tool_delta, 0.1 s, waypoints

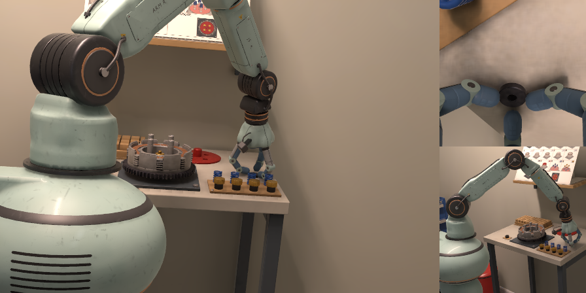R 132 425 1487, 9 98 19, -59 -10 80, 21, tips 0 -23 133, 17 13 132, -10 6 129. Base. Camera 431, 2 24 97, 100 -9 0

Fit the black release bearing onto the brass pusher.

R500500500500500501485t500507497i494492496m500500500 B499500500
